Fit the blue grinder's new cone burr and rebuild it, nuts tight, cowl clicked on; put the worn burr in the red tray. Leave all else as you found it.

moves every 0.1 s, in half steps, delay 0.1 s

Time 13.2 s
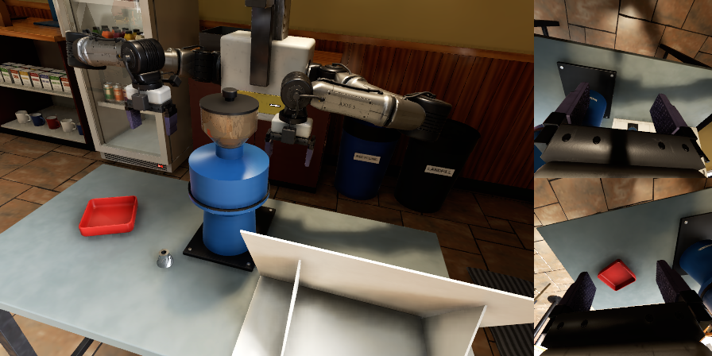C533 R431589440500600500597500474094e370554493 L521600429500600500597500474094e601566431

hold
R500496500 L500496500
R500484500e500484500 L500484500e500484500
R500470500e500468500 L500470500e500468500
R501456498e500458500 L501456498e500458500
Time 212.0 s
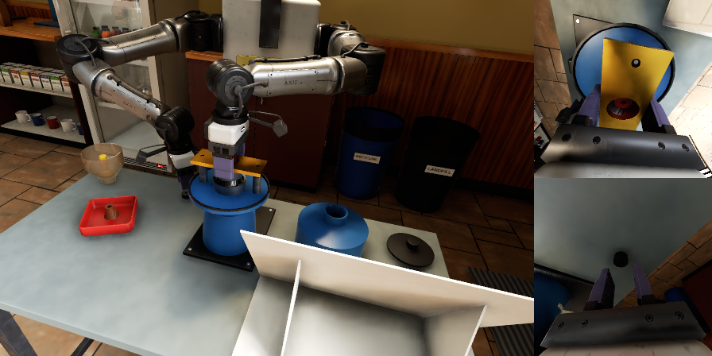C533 R451627434506600503439501580031e380553467 L486588393500600500474500403058e556541434

R498500496495400504500
R498502496496408502500e508488491
R498504496495424501500
R499502497495444501500
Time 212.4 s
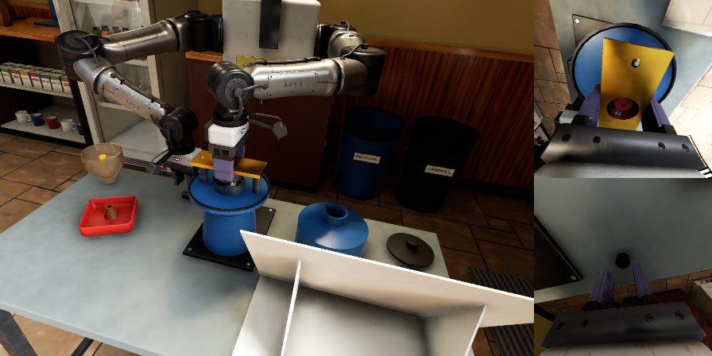C533 R450627434501600502402500520031e382550465 L486589393500600500474500403058e556541434

R500502500497464501500
R500502500498478499500
R500500500500490500500
R500500500
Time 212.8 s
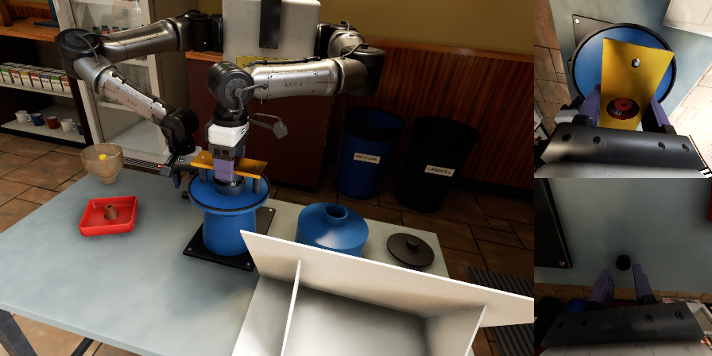C533 R450628434500600500400500495031e382550465 L486589393500600500474500403058e556541434

R501500498500500500500
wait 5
L501498498
L501500498
L501506498
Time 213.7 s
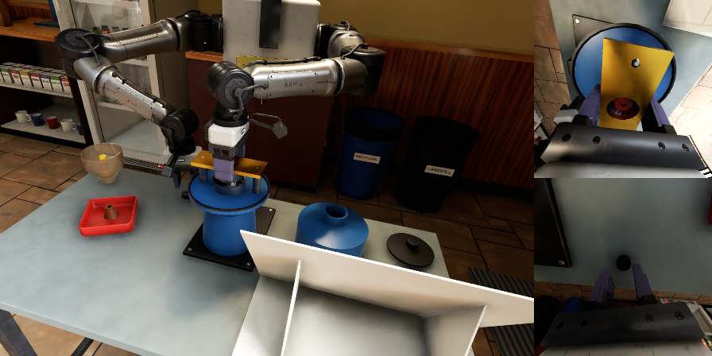C533 R450628434500600500400500495031e382550465 L486589393500600500474500403058e556542434

L499510497
L499510497
L500508500
L500504500500502500500
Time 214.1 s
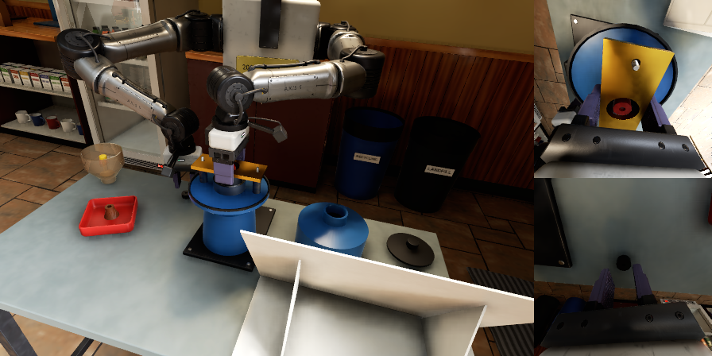C533 R450628434500600500400500495031e382550465 L486591392500600500474500403058e556543434

L500500500500506500500
hold
R498500499
hold
hold
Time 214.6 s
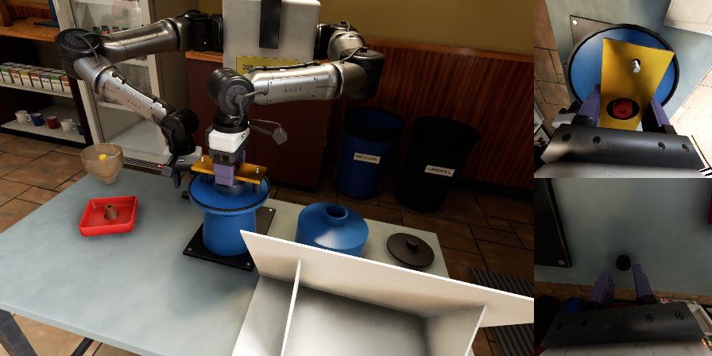C533 R450628434500600500400500495031e382550465 L486592393500600500473500404058e556543434

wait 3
L498494499500500500500
L498492499500496500500
L498494499
L500502500
L500504500500504500500
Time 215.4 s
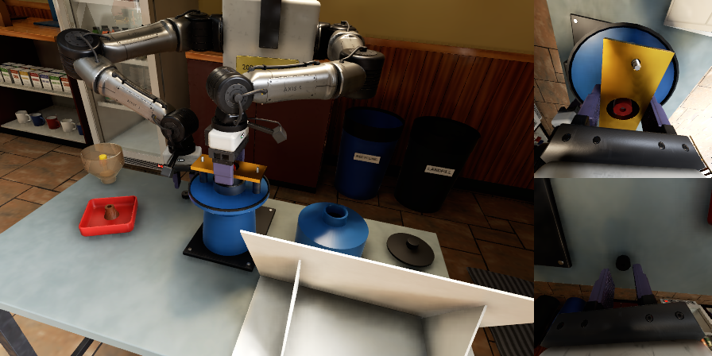C533 R450628434500600500400500495031e382550465 L486591392500600500474500403058e556543434

L500500500500506500500
L500498500500504500500
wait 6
L501494498500500500500
L501492498500496500500
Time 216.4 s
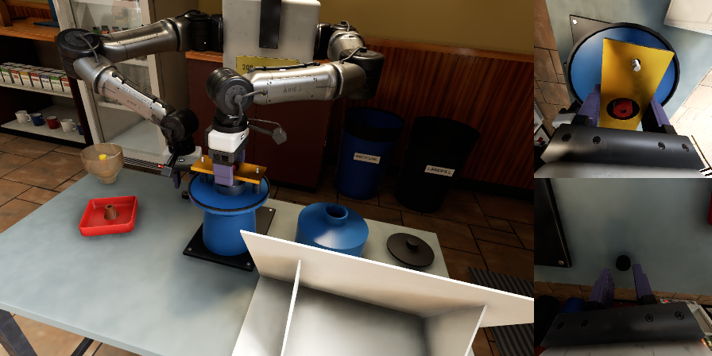C533 R450628434500600500400500495031e382550465 L486592393500600500473500404058e556543434

L501496498
L500502500
L498502499500504500500
L498500499500506500500
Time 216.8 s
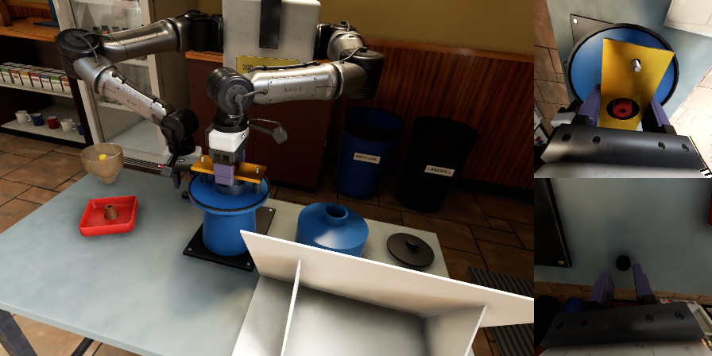C533 R450628434500600500400500495031e382550465 L486592393500600500474500403058e556543434

L500498500500504500500
hold
hold
hold
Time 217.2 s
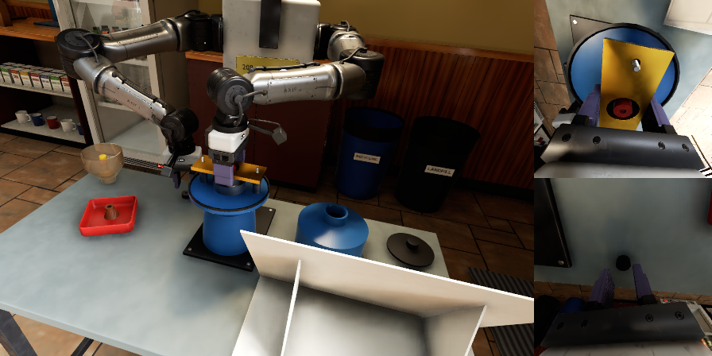C533 R450628434500600500400500495031e382550465 L486592393500600500473500404058e556543434

hold
hold
hold
L498502499500504500514
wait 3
L500500500
L502500501
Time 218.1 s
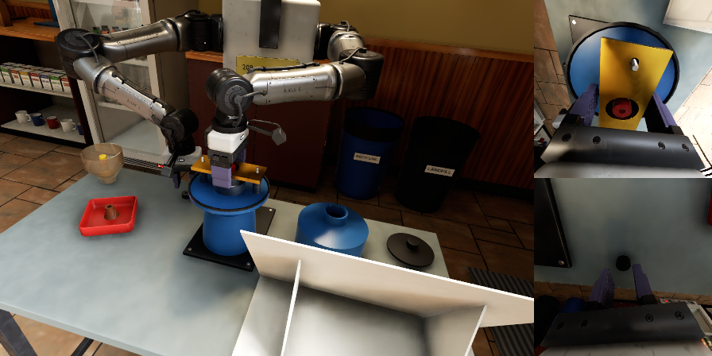C533 R450628433500600500400500495031e382550465 L485592392500600500471500404072e556544434

R500510500 L502488501
R499528497 L500466500e503476499
R498540496 L503446499500498500500e504466500
R499538497 L506434497500496500500e506462501
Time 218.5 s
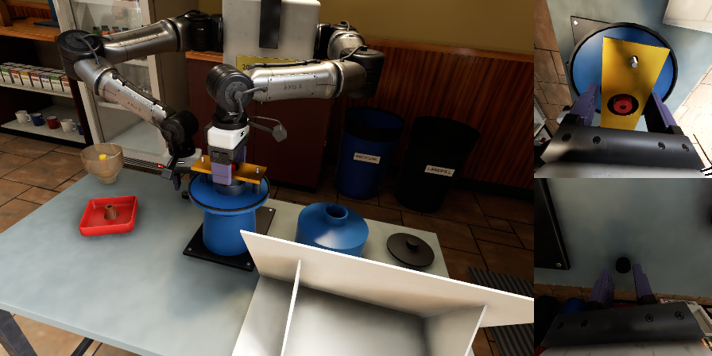C533 R450632433500600501400500495031e383552465 L486587393500600500471500404072e556539434

R501528498 L526442492500492500500e521466501
R500518500 L559460483500486500500
R500510500500500500482 L588486477500480500500
L607506472500474500500
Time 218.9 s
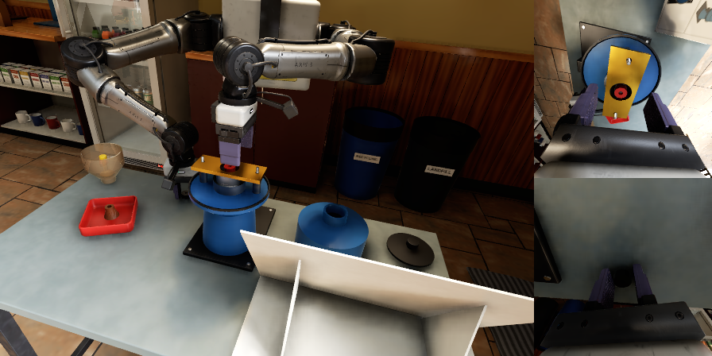C533 R450637433500600500400500495031e383555464 L494576390500600500479500402072e566535434

L612524471500468500460
L611534473500462500500e581514508
L609540473500456500500e575514511
L608544471500450500500e571518517
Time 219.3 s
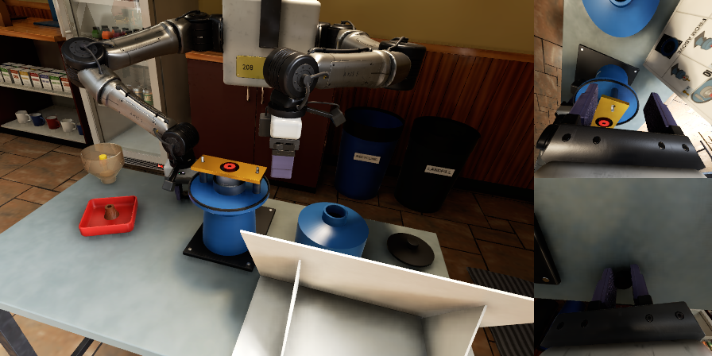C533 R450637433500600500400500495024e384555464 L518582384500600500505500400069e584538436

L607548472500444500500
L604548473500442500500
L602554472500442500500
L600556473500442500500
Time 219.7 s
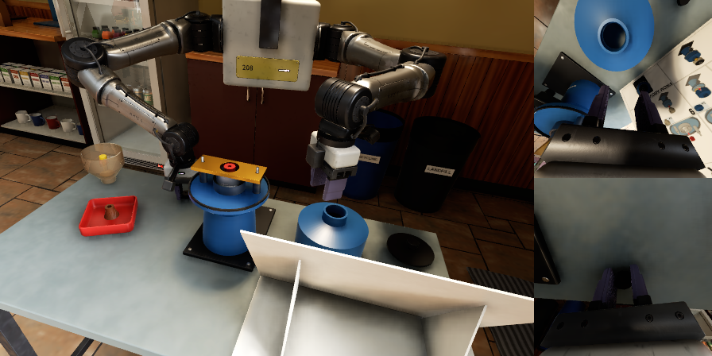C533 R450638433500600500400500495024e383555464 L541592378500600500545500411033e596544440

L599558475500446500500e536524514
L599560475500450500500e532524517
L596566475500456500500e524530514
L593572476500462500500e514536511
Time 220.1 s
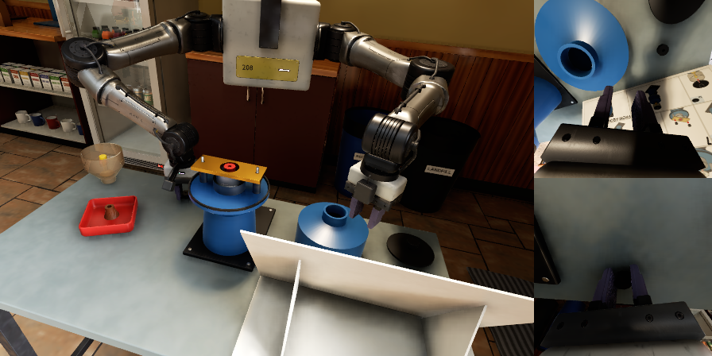C533 R450638433500600500400500495024e384555464 L563605372500600500576500435032e603550443

L585574478500470500500e505536508
L571574482500478500500
R500500500 L549564487498484499500
L527550493498490499500
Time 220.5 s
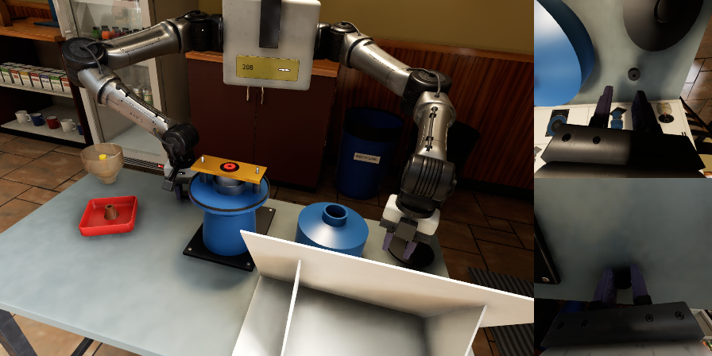C533 R450638433500600500400500495024e384555464 L580621368499600501588501453032e603558444

L512534495500494500500
L504520498501496498500
L499508497
hold
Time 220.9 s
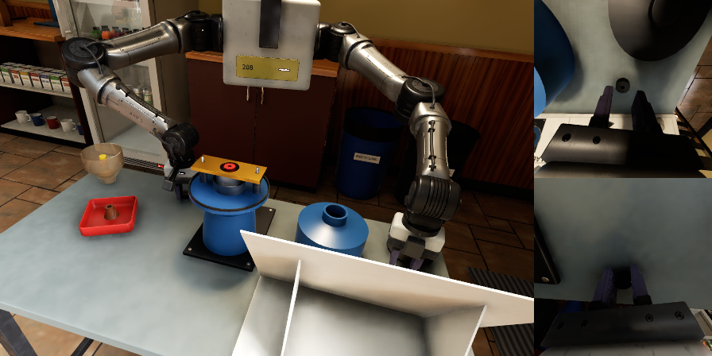C533 R450638433500600500400500495024e384555464 L582628367500600501590500457032e601561444

L500502500
hold
hold
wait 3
L499518502
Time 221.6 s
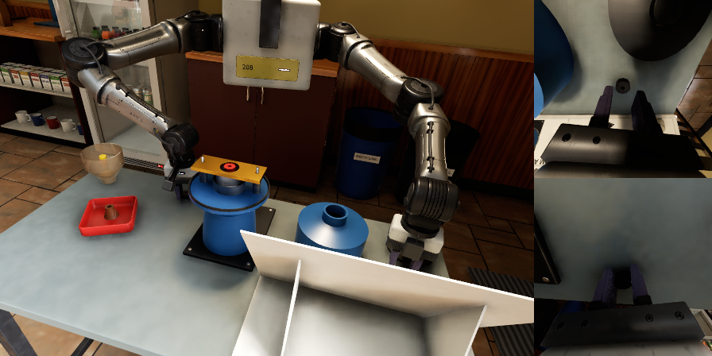C533 R450638433500600500400500495024e384555464 L582628367500600501590500457032e601561444

L501536503
L499540502499500502500
L499532502
L500524500
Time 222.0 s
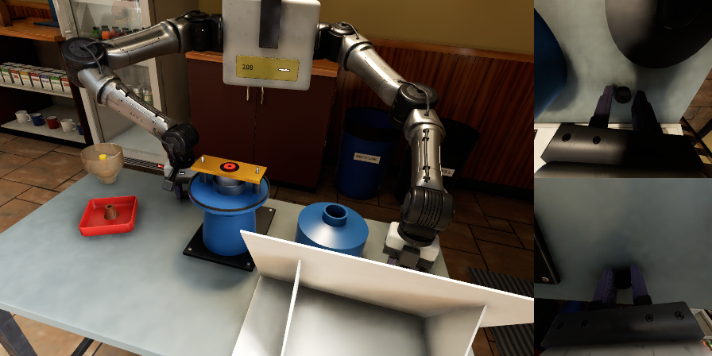C533 R450638433500600500400500495024e384555464 L582636367500600500590500457032e598565444

L500512500
L500504500
L500502500
L500500500500500500482
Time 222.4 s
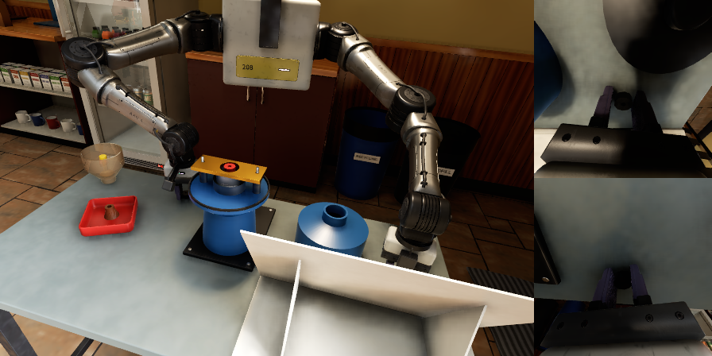C533 R450638433500600500400500495024e384555464 L582637367500600500590500457032e598566444

hold
hold
hold
hold
hold
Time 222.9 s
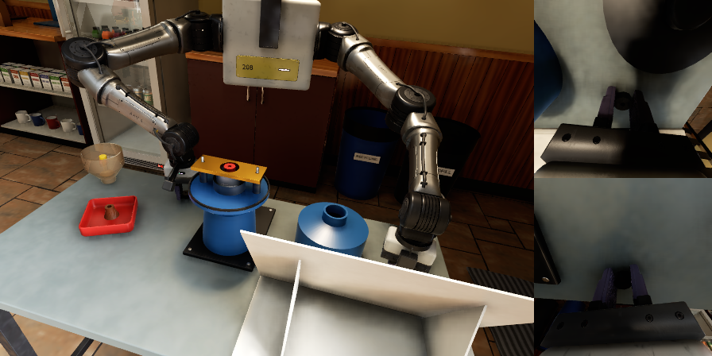C533 R450638433500600500400500495024e384555464 L582637367500600500590500457024e598566444

hold
hold
L498478499500496500500
L492452502500490500500
L471426506500478500500e528454500
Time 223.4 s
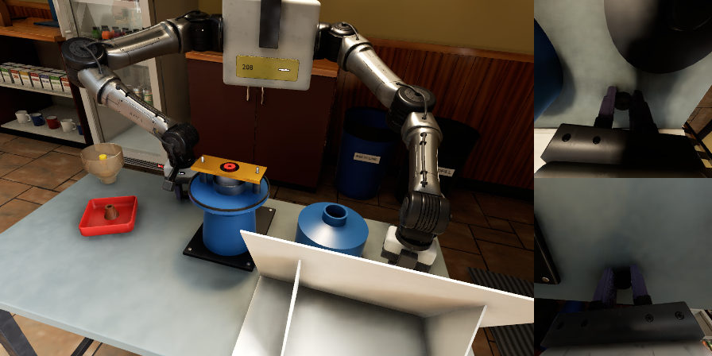C533 R450638433500600501400500495024e384555464 L582634367500600500591500459024e600564444

L449412512500466500500
L429408518500454500500
L418414521502444501500
L411422524502432501500
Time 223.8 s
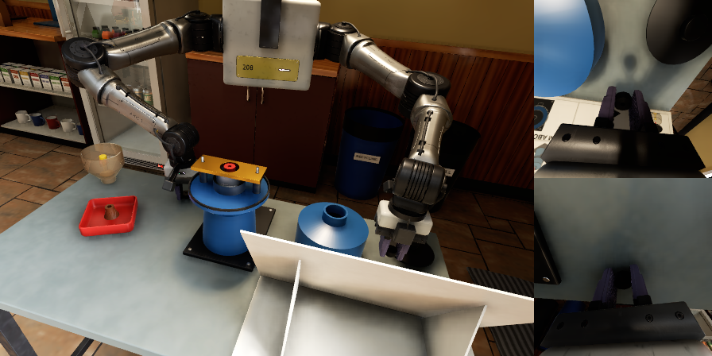C533 R450638433500600500400500495024e384555464 L570616370500600499599500486024e604554443

L407424524502420501500e480462486
L405428523502410501500e471462483
L404432525502404501500e463468480
L401434525500402500500e461470484
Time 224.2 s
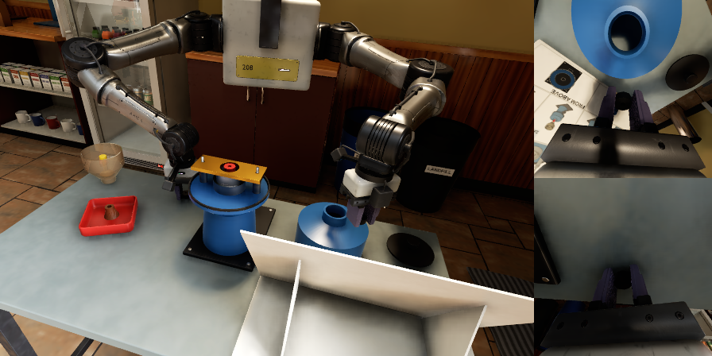C533 R450638433500600500400500495024e384555464 L550600376500600500589500546024e598546440

L401436525500404500500e453468481
L400440524500410500500e447472480
L397442525500418500500e437472481
L396448527500430500500e433472484
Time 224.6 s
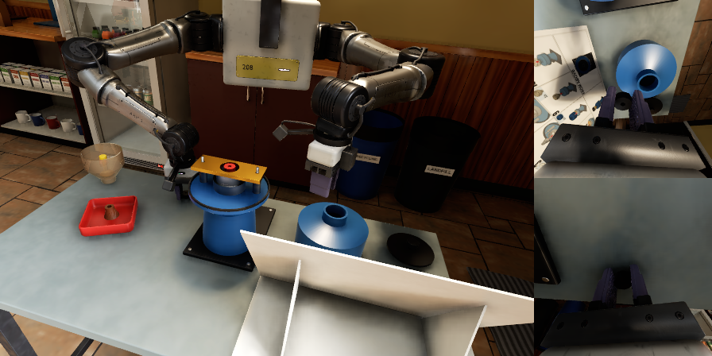C533 R450638433500600500400500495024e384555464 L528586381500600500540500592024e586540436

L396452527499442502500e433470488
Re498496499 L401464525499456502500
L415478522502466501500
L442502515502478501500
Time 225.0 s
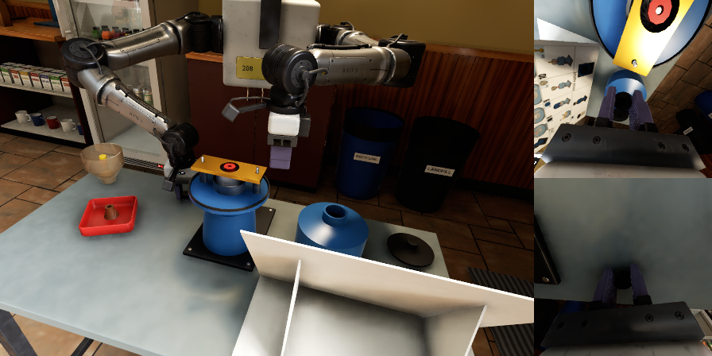C533 R450637433500600501400500495024e384554464 L507577387500600500502500600024e572534434

L467524508500488500500
L489530503
L497528501
L501522498
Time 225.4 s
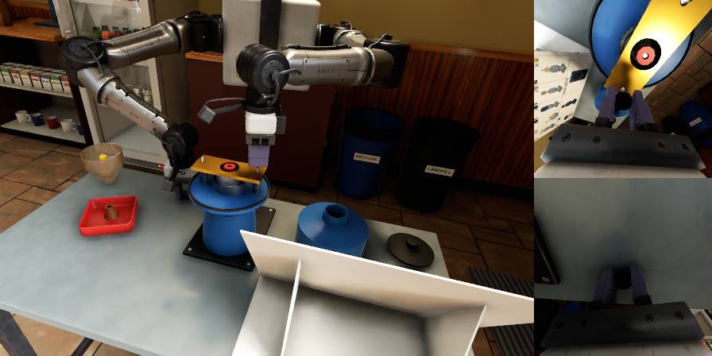C533 R450638433500600501400500495024e384555464 L500581389500600500493500600024e568538434

L501514498
L502506501
hold
hold
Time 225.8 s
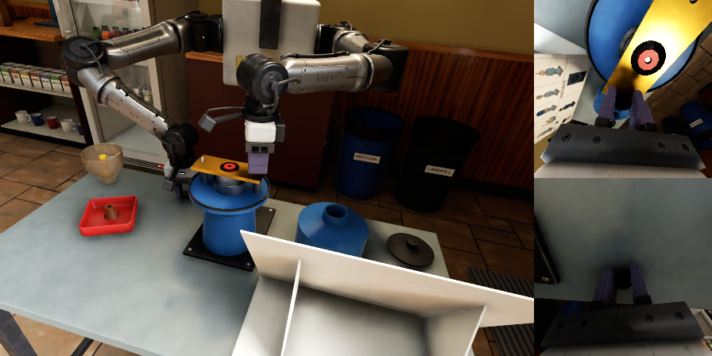C533 R450638433500600500400500495024e384555464 L500584389500600500493500600023e568539434

hold
L501500498500526500500
L501500498500558500500
L501500498500584500500
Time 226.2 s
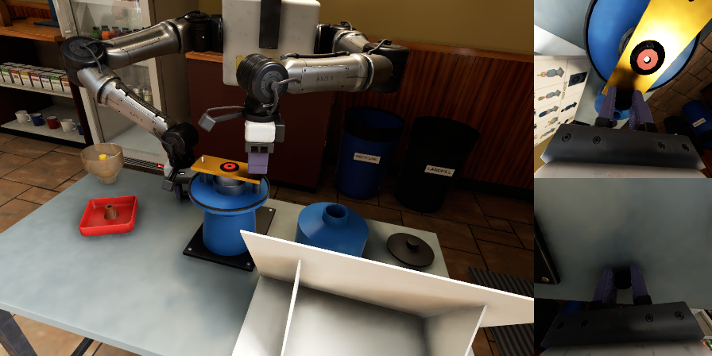C533 R450638433500600501400500495024e384555464 L500584389500600500507500600023e568539434

L501500498500600500500e500496500
L501500498500608500500
L501500498500612500500
L502500497500612500500
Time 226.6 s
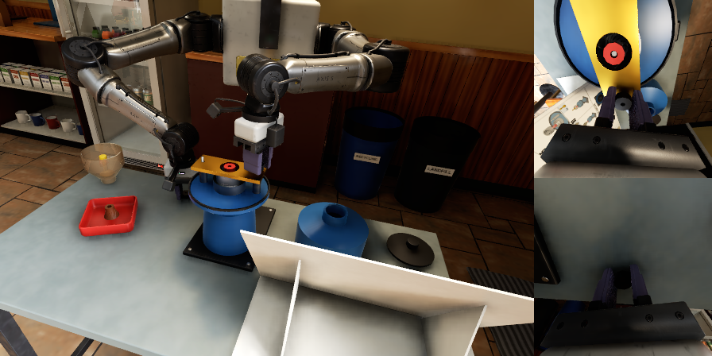C533 R450638433500600501400500495024e384555464 L500584389500600500573500569023e569539434

L502500497500612500500e498500499
L500500496500612500500
L499500497500610500500
L499500497500612500500e500500500
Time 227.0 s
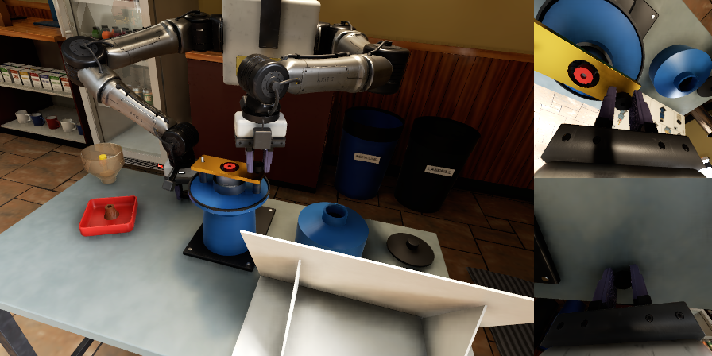C533 R450638433500600501400500495024e384554464 L501584389500600500600500492023e569540434

L499500497500612500500
L499500497500612500500
L498500496500610500500
Re498500499 L498500496499610502500e500496500
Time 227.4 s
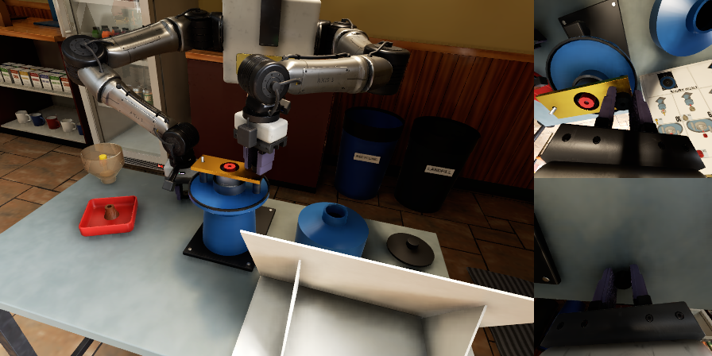C533 R450638433500600500400500495024e384554464 L501584389500600501562500421023e569540434

L497500498499612502500
L497500498499612502500
L497500498499612502500
Re500500500 L498500499500612500500e500496500
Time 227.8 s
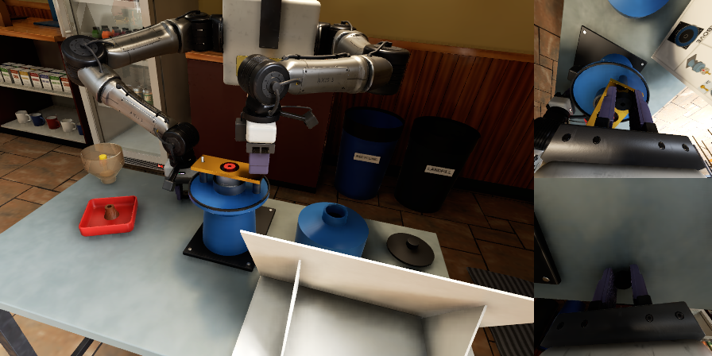C533 R450638433500600501400500495024e384554463 L501584389500600500484501401023e569540434

L498500499500612500500
L497500501499610502500
L497500501499610502500e498496499
L497500501500612500500
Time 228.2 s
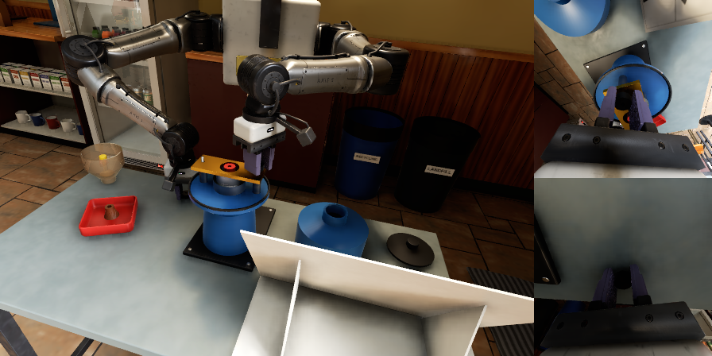C533 R450638433500600500400500495024e384554464 L501584388500600500416500445023e569539434

L497500501500612500500
L499500502500612500500
L499500502500608500510e503500499
Re498504503 L499500502500592500509
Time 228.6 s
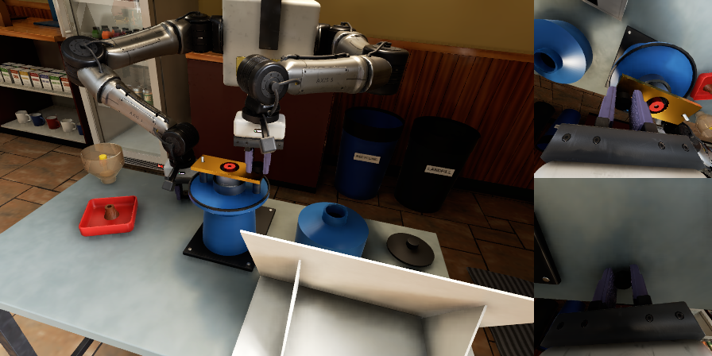C533 R450637433500600500400500495024e384554464 L501584388500600500403500525023e568540434

L500500500500572500500
L500500500500540500500e503500502
L500500500500510500500
L500500500500474500500
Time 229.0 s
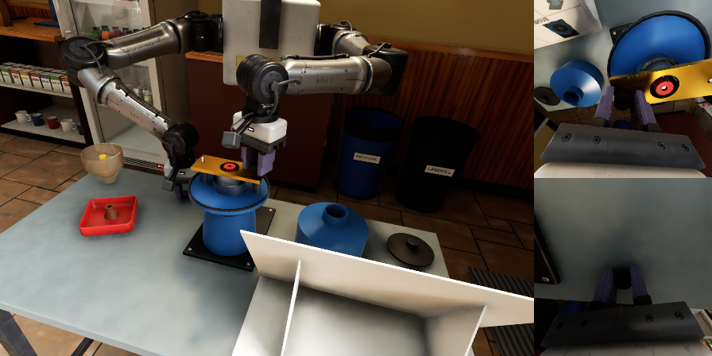C533 R450637433500600500400500495024e384555464 L500584389500600500422500563032e568540434

L500502500500444500500
Re500502500 L500500500500416500500e502496501
L502500501500398500500
L500498500500390500500
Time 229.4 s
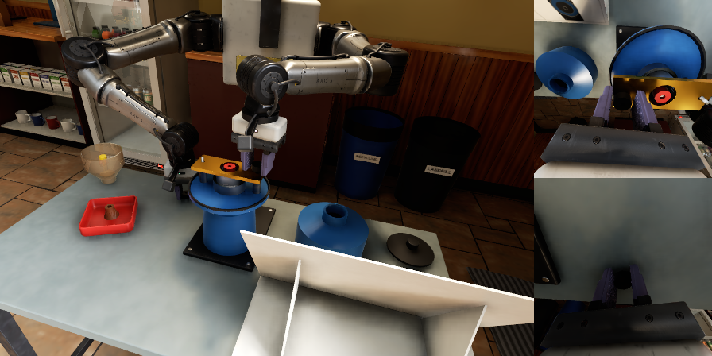C533 R450638433500600500400500495024e384555464 L500584388500600500402500521032e568540434

L500500500500388500500e503500502
L500500500500388500500
L500500500500388500500e503498502
L500502500500388500500
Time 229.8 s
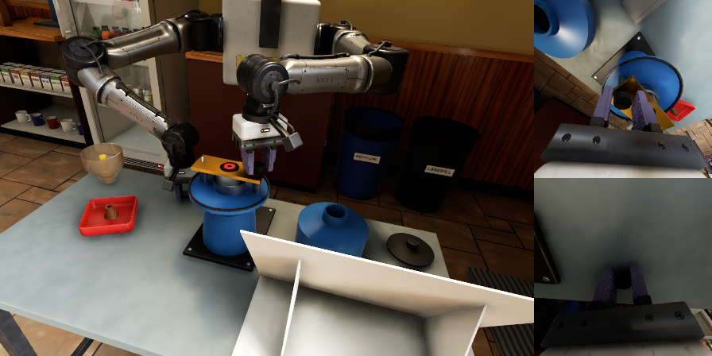C533 R450637433500600500400500495024e384555464 L501584389500600500419500441032e568540434

L500500500500390500500
Re500502500 L500500500500388500500e500496500
L500500500500388500500
L500498500500388500500
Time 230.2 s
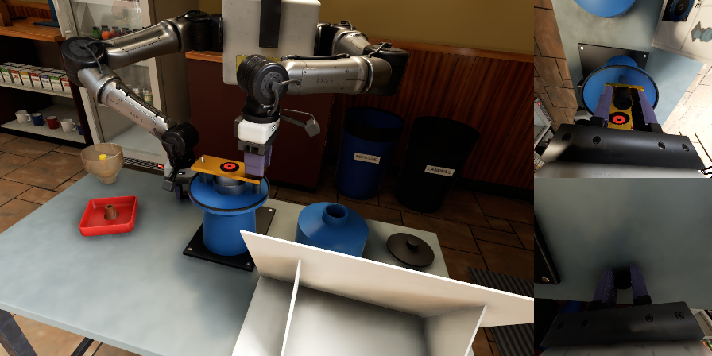C533 R450638433500600500400500495024e384555464 L500584389500600500489500401032e568540434

L500498500500388500500e502500501
L500500500500390500500
L500500500500388500500e502498501
L500502500500388500500
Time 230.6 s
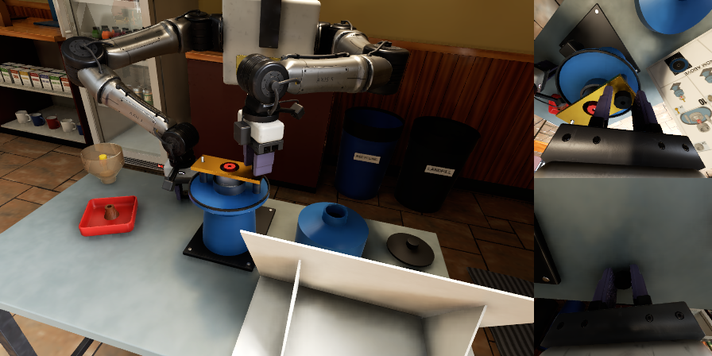C533 R450637433500600500400500495024e384555464 L500584389500600500566500425032e568540434

Re500502500 L500500500500388500500e500496500
L500500500500390500500
L500498500500388500500
L500498500500388500500e503500502
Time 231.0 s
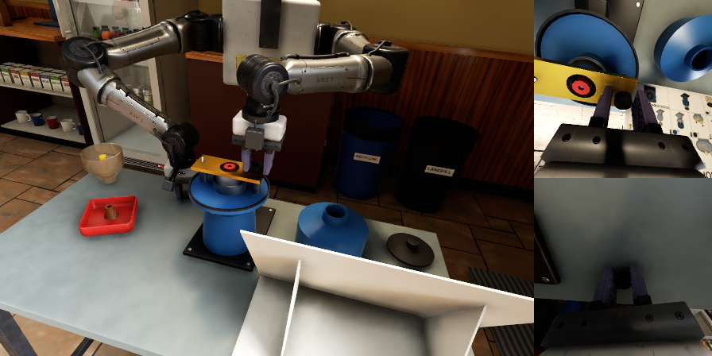C533 R450638433500600500400500495024e384555464 L501584389500600500600500498032e568540434

L500500500500388500500
L500500500500388500500e502498501
L500500500499388502500
L500500500499390502500e504494500
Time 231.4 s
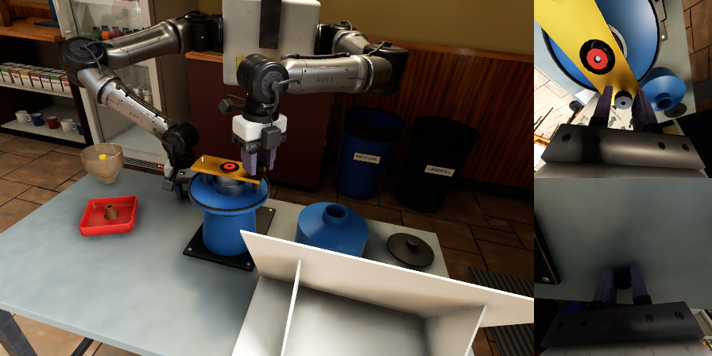C533 R450637433500600500400500495024e384555464 L500584389500600500569500573032e569539434

L500500500500392500485
L500500500500406500500
L500502500500428500500
L500500500500460500500
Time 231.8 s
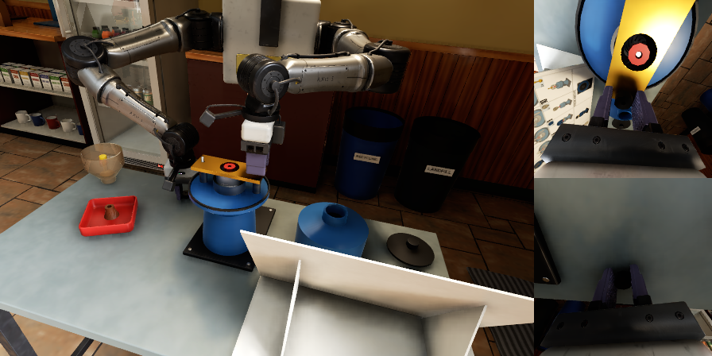C533 R450638433500600501400500495024e384554464 L500584389500600500502500600032e569539434

L500500500500486500500
hold
hold
L500500500500500500492
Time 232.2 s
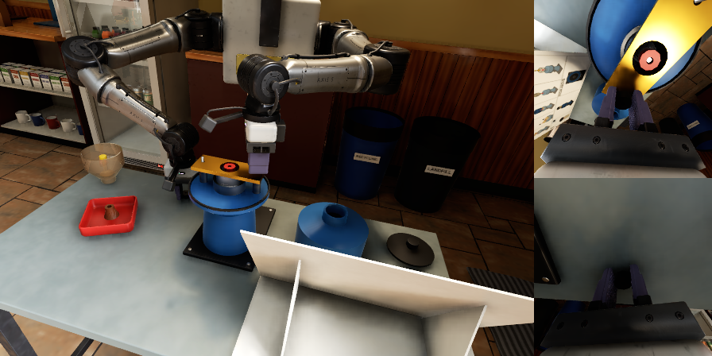C533 R450638433500600500400500495024e384554464 L501584389500600500490500600023e569540434

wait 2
L500500500500528500500
L500500500500558500500
L500500500500584500500
L501500498500602500500e501498498
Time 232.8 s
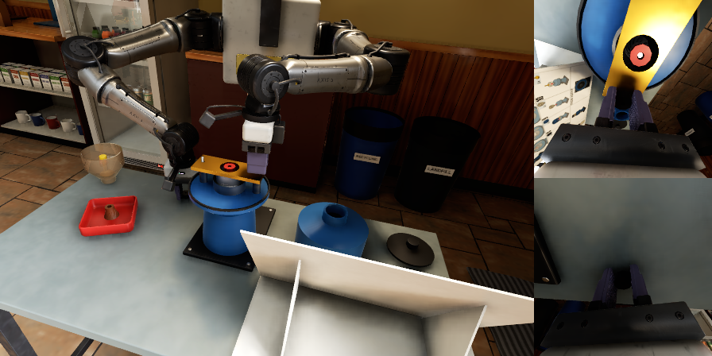C533 R450638433500600500400500495024e384554464 L501584389500600500528500596023e569540434

L501500498500610500500
L501500498500612500500
L499500497500612500500e500500500
L499500497500612500500
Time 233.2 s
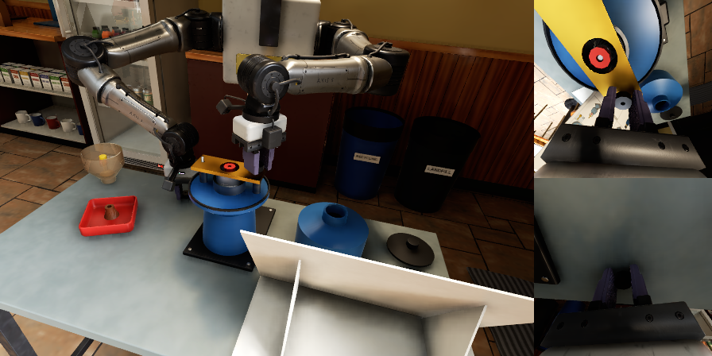C533 R450638433500600501400500495024e384554464 L501584389500600500589500545023e569540434

L499500497500612500500
L499500497500612500500e500498500
L499500497500612500500
L499500497500612500500
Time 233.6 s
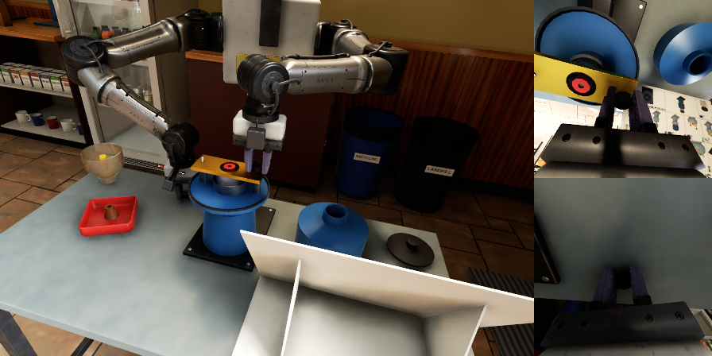C533 R450638433500600501400500495024e384554464 L501584389500600500593500464023e568540434

L499500497499612502500e501498498
L498500499499612502500
L498500499500610500500
L498500499500610500500e501500498
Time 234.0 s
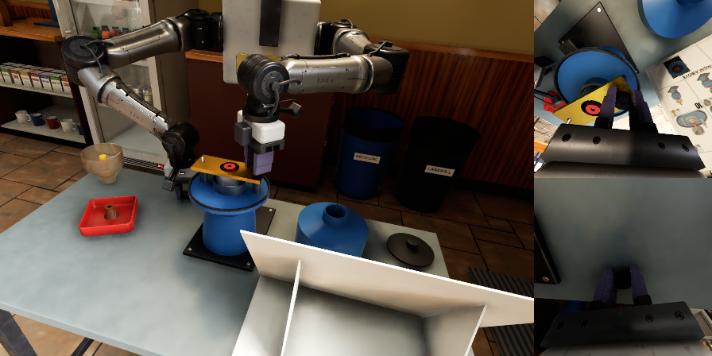C533 R450638433500600500400500495024e384554464 L501584389500600500536500407023e569540434

L498500499500612500500
L498500499500612500500
L498500499500612500500e501496498
L498500499500612500500
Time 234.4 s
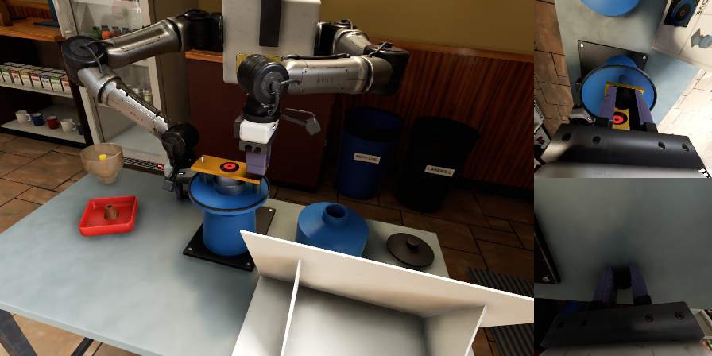C533 R450637433500600500400500495024e384554464 L501584389500600500455500411023e569540434

L498500499500612500500
L498500499500612500500
L498500499500612500500e501496498
L498500499500612500500
